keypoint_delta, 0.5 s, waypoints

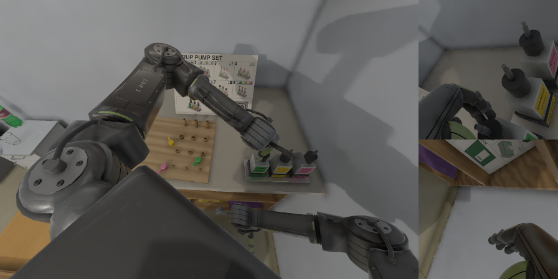R 194 730 52, 23 75 -62, 59 40 70, 96, tips 15 -12 123, 21 106 124, 4 106 125, -13 107 122, -28 104 102. L 196 480 292, 1 100 -2, -66 -1 -75, 43, tips 15 -18 125, 24 -75 125, 6 -76 125, -10 -40 66, -21 -39 59. Base. Head 37 53. Camera 1417, 0 80 60, 100 0 0

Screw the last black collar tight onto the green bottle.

R500500500t500500500i500500500r500500500 L500501499561499490438499515t500500500i500499500m500500500r500500500l500500499 B500500500
